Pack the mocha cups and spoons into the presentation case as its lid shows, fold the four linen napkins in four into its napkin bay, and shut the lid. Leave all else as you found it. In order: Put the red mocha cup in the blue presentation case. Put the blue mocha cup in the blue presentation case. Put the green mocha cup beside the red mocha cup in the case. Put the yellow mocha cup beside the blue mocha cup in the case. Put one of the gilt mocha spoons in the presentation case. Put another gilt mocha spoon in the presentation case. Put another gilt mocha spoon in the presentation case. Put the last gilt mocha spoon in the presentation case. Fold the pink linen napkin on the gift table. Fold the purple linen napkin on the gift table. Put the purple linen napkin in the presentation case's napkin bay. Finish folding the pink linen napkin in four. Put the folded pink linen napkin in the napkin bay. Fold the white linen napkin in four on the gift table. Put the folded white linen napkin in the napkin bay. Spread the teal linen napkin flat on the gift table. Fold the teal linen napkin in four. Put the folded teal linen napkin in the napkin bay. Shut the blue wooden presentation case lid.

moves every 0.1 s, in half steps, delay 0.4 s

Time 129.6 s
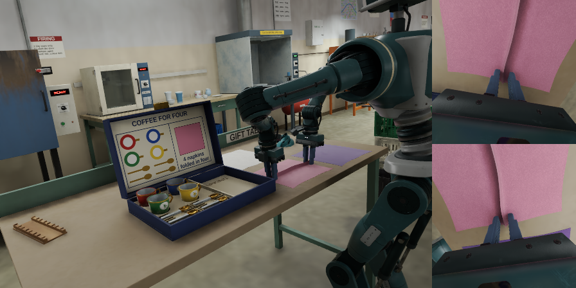C514 R592610577492599494438500578018e640507619 L547610543508599506562500422019e524526472

hold
hold
R499504502500500500493 L500504497500500500494
hold
L500506500500500500497
R502504501
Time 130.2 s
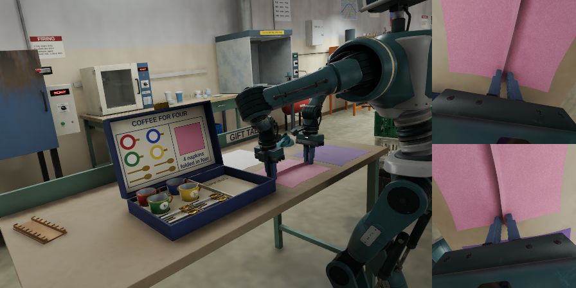C514 R592610577492599494438500578013e640507620 L547610543508599506562500422013e524526472

L501504498498500499505
hold
hold
R500504500501500498495 L498504499500500500497
hold
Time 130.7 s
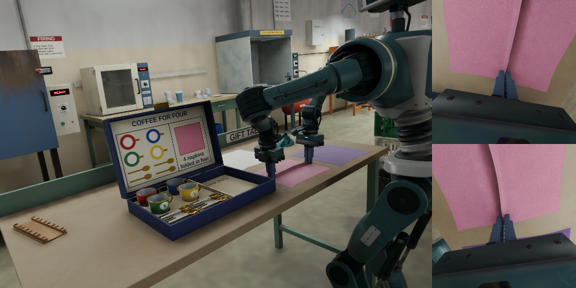C514 R592610577492599494438500578004e640507620 L547610543508599506562500422002e524526472

hold
hold
hold
hold
hold
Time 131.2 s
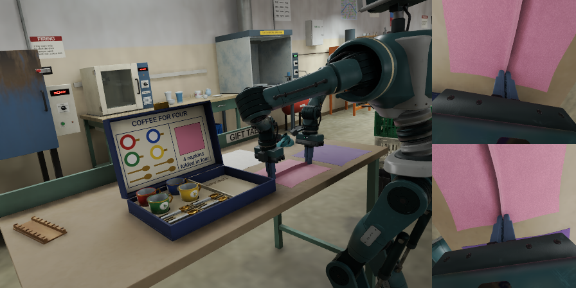C514 R592610577492600494437500578002e639507619 L547610543508599506562500422002e524526472

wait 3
R502500501 L501500498
R502494501 L501494498
R500482500 L500482500
R501470498 L498472499
R502466497 L501466498
R502464497 L504464495
R505462494 L506462492
R507460490 L507460490
R512458487 L511460488
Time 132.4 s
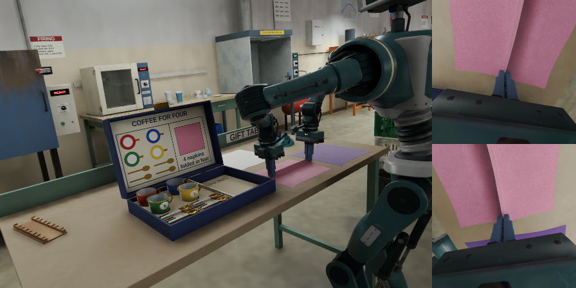C514 R592605577492600494437500578002e640504620 L547605542508599506562500422002e524525471

R512458487 L512458487
R510458487 L511458486
R511458486 L511458486
R511458486e510468497 L512458487
R511460486e511468498 L512458487
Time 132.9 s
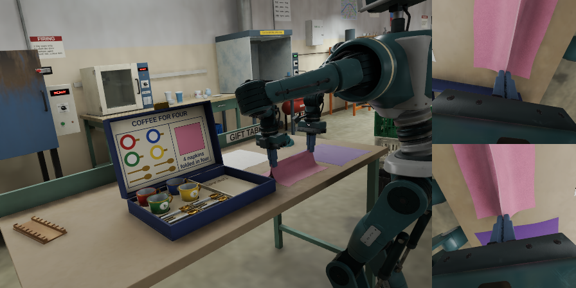C514 R594595575492600494438500578002e643498621 L549595540508600506562500422002e524521467

R511460486e513470500 L511460486
R510462487e511474498 L510462487
R507472490e508480499 L509472492
R505482494 L506482495
R502492497 L501492498
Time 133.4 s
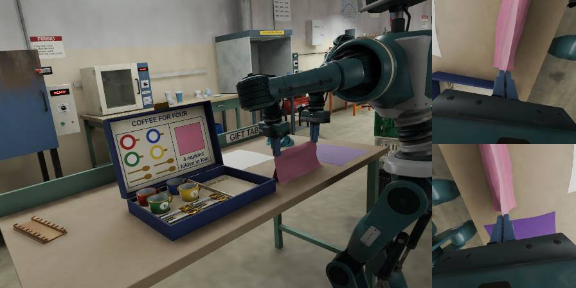C514 R597584571492600494437500578002e646490620 L552584536508600506562500422002e525517462

hold
hold
hold
hold
hold
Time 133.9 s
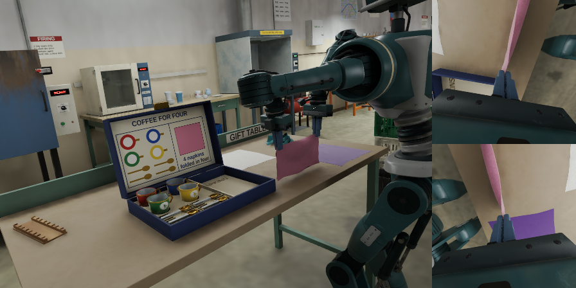C514 R598578570493600494438500578002e648485620 L553578534508600506562500422002e526515460

hold
hold
hold
hold
hold
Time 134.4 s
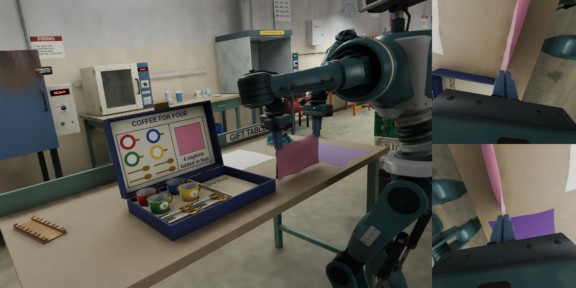C514 R598578570493600494438500578002e647485620 L553578535508600506562500422002e525515460

hold
R498504503 L498502503
R495508506498500499500 L495508506498500499500
R492514511497500498500 L492514511497500498500
R487518518497500498500 L488518516497500498500
R486522519495500496500 L484522518497500498500
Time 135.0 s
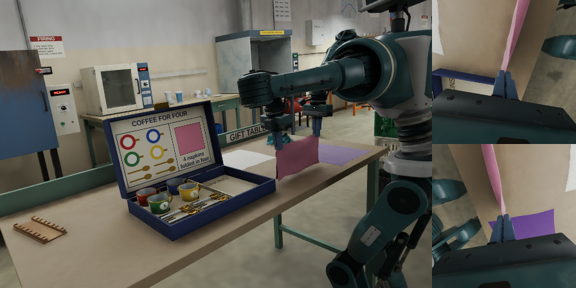C514 R598578570493600494438500578002e647485620 L553578535508600506562500422002e525515460

R486522519495500496500 L484524518495500496500
R486522519494500495500 L484522518494500495500
R485520521494500495500 L485520521494500495500
R483520520492502494500 L485518521492500494500
R482518521492502494500 L483518520490500493500e495502534
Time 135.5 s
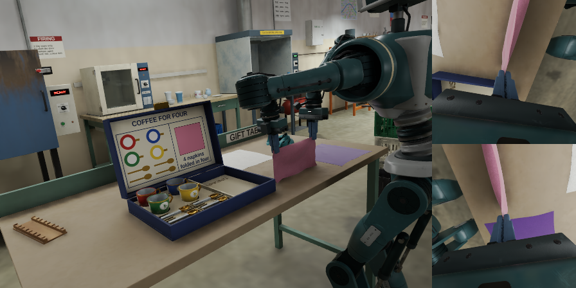C514 R595583573495599491438504578002e647489621 L550583538510599503562496422002e525517464

R483518523490500493500 L483518520492500491500e497504535
R485518521490500493500 L485518521493500492500e498508533
R485520521492500494500 L485520521492500494500e498506533
R483520520492500494500 L483520520492500494500e499508534
R486520519492500494500 L483518520492500494500
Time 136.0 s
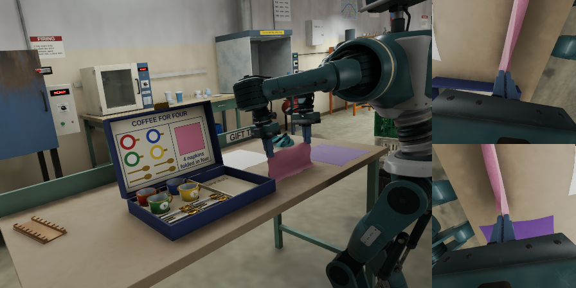C514 R591588579500599484438513578002e647497623 L546588544516599495561487422002e523519472

R486520519492500494500 L485520521492500494500
R485520521492500494500 L485520521492500494500
R483520520492500494500 L483520520492500494500
R483520520492500494500 L484520518492500494500
R486520519492500494500 L486520519492500494500
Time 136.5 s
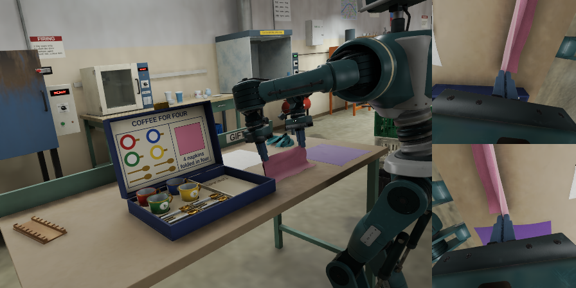C514 R587593584506597476440523576002e646505623 L542593549522597488560477424002e523521482

R486520519492500494500 L486520519494500495500
R486522519492500494500 L486520519492500494500
R484522518492500494500 L484522518492500494500
R484522518492500494500 L484522518492500494500
R487522518493500492500 L485522517492500494500
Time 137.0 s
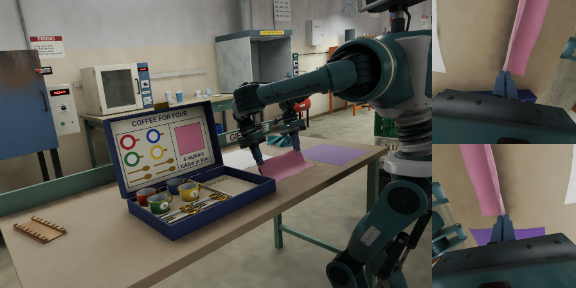C514 R583599589512594469441532574002e643513622 L538599554527594481559468426002e524524492

R488520516493500492500 L487520518494500495500
R490514513494500495500 L490514513495500496500
R494510508 L494510508497500498500
hold
hold
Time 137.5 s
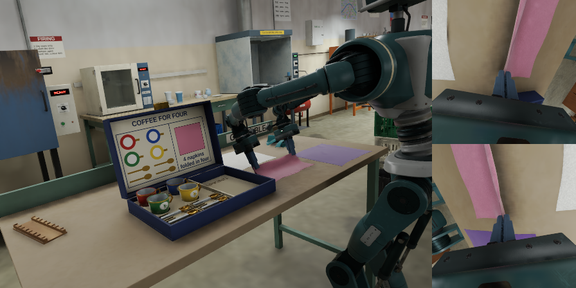C514 R579604594518591462443541571002e638522617 L534604559533591474557459429002e527528502

hold
hold
R499500502498500499516 L499500502498500499516
hold
hold
hold
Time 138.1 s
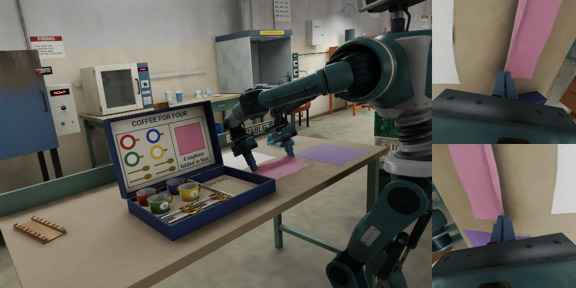C514 R578606596519590460444543571002e636525615 L533606560534590472556457429002e529530507

hold
R499502502 L499502502
R498504503
L498504503
R499502502
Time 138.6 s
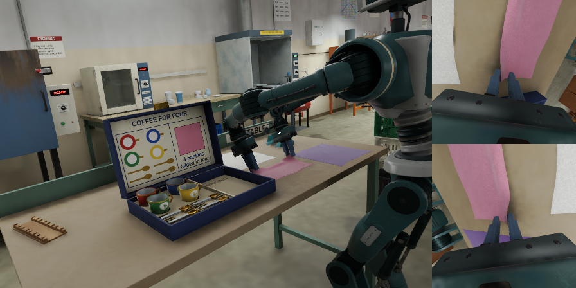C514 R578606596519589459444544570018e635525614 L533606561535589472556456430018e529530507

R495502506 L495502506
R493502510 L492500511
R489500514 L489500514
R487500515 L487498515
R487498515 L487498515
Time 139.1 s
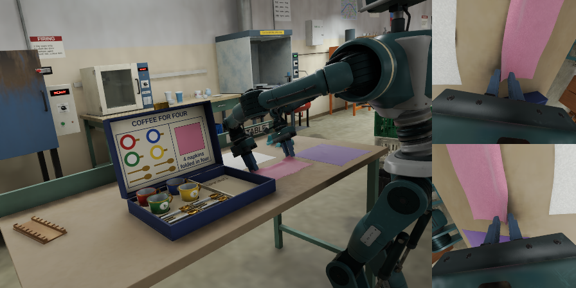C514 R577607596519589460444544570018e635526614 L532607561535589472556456430018e530531508

R487498515 L488498516
R489492514502500501500 L489494514502500501500
R492488511503500502500 L490488513503500502500
R493480510505500504500 L491480508505500504500
R495476506505500504500 L495476506505500504500
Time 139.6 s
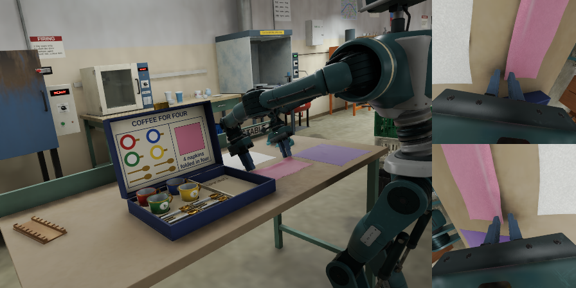C514 R574607600519589459444544570018e632528610 L529607565535589472556456430018e532531513

R496480505505500504500 L498480503505500504500
R498486503 L499486502
R499494502502500501500 L499494502502500501500
R500498500
hold
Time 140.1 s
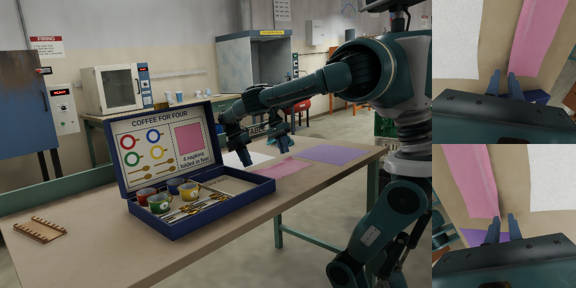C514 R572602603517591462443540571018e631525610 L527602568533591475557460428018e532529514

hold
R508498503502500501532 L504498498500504500537
R516494505 L508498499503510500500
R532490511503500502500 L516494499506520502500
R542486514505500504500 L520494500509528502500
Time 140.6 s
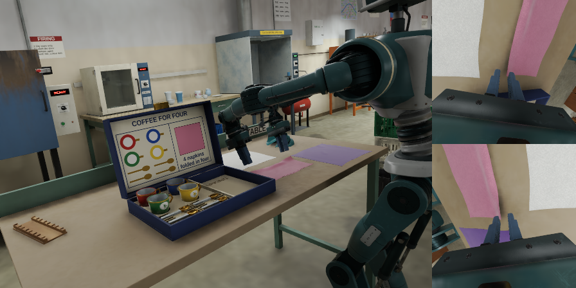C514 R572601603516592463443539572018e632523612 L527601568532592476557461428018e531528513

R550482517506500505500 L524492501509532502500
R553482516508500506500e558458543 L524492501509532502500
R553482516506500505500e555460536 L526492499509534502500
R553482516506500505500 L526492499509534502500
R551482518506500505500 L527492500510534500500
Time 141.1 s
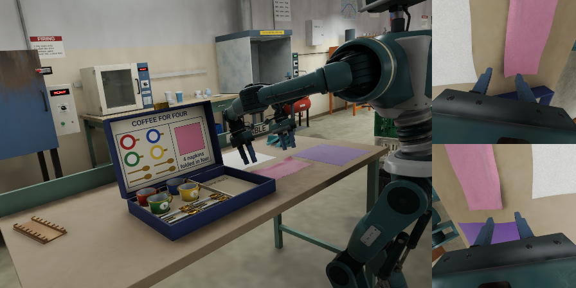C514 R579599605514593466442535573049e639519619 L530600568527593475545465418054e530527511

R553482516506500505500 L526492502510534500500
R553482516506500505500 L524490501509534502500
R553482516506500505500 L524490501509534502500
R551482518506500505500 L526492502509534502500
R551482518506498505500 L526492502512534501500
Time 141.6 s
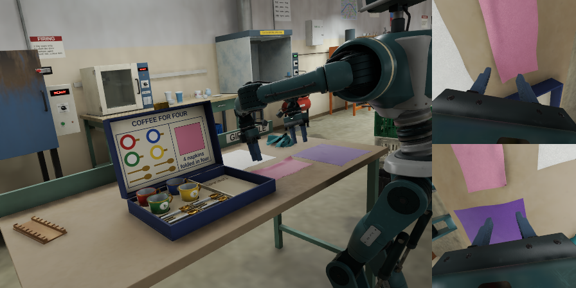C514 R593594610509596473440527575050e655510628 L537598568519595477517473405055e528525508

R554482518506498505500 L526492502512534501500
R554482518506500505500 L526492502509534502500
R553482516506500505500e560478502 L527492500509534502500e498488499
R553482516506500505500e557478500 L527492500509534502500
R553482516506500505500 L526490502509534502500
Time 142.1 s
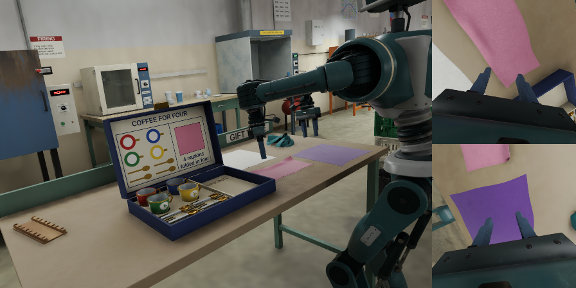C514 R607589614504598479438519576050e671503633 L544595568510598481487483402055e527523506

R554482518506500505500 L528490503510534500500
R554484518506500505500 L528492503510534500500
R553484516506500505500e569504491 L526492502509534502500
R553482516506500505500e571514488 L526492502509534502500
R553482516508500503500e571516485 L526492502509534502500
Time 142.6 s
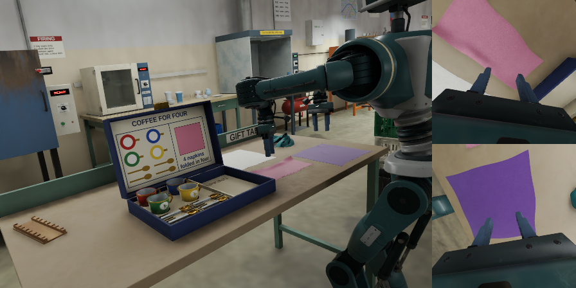C514 R621584619499599485438511577050e688498634 L551593568504599488457490410055e527521505

R551482518508500503500e573512482 L525496503510534503500
R550484517506500505500e567506477 L523502502509532502500
R547490514e558510478 L517516500506522499500
R542494511502500501500e550512480 L510532500503510500500
R538498509 L503542500
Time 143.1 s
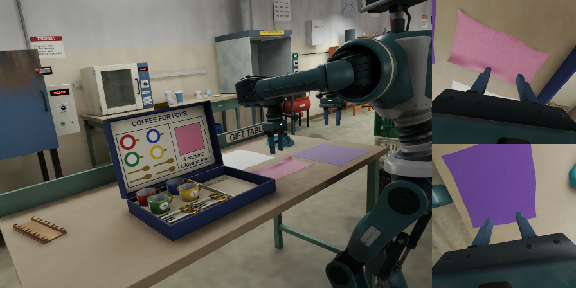C514 R635580623495599491437503578050e707500631 L558591569500600496431497428055e526520505

R534500508 L500546500
R525500506e524518488 L500536500
R516500505e513516492 L502524501
L500512500
hold
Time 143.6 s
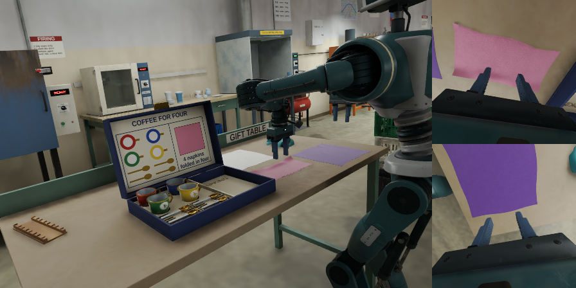C514 R646577626492599494437500578050e722502626 L561598569500600500422500438055e527523505

R500500500
hold
hold
L500502500
L500506500
L500512500
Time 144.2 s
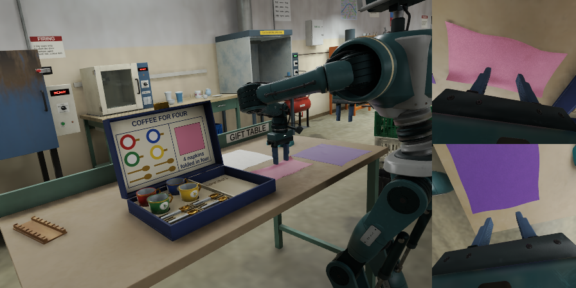C514 R649577627492599494437500578050e726505623 L562602569500600500422500438055e527525506

L503518500
L504520498
L502520497
L501520498
L503520500
L503516500
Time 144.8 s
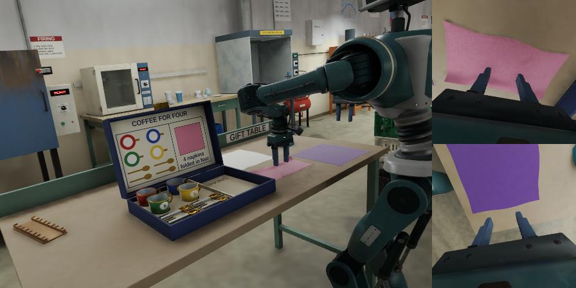C514 R649577627492599494437500578050e726505623 L562605569500600500422500438055e528526506

L501510498
L500504500
hold
hold
L500502500500500500492
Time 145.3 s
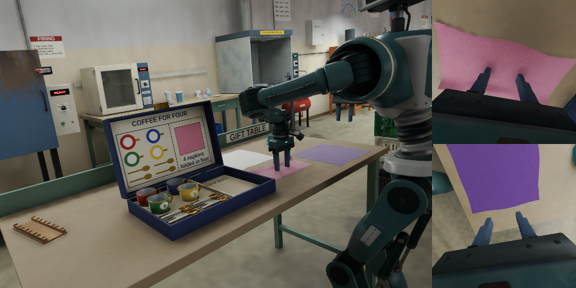C514 R649577627492599494437500578050e726505623 L563610569500600500422500438055e529529506

hold
hold
L498502499500500500503
L498502499500500500497
hold
hold
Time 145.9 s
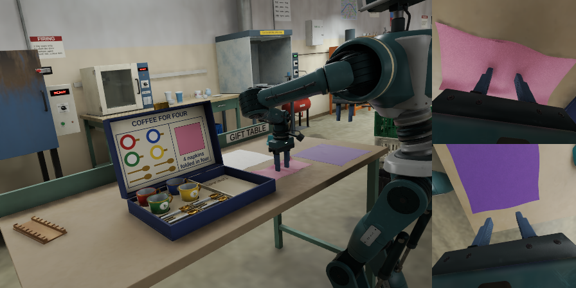C514 R649577627492599494437500578050e726505623 L563610569500600500422500438047e529529506

hold
L501502498499500502493
hold
hold
L500502500500500500503
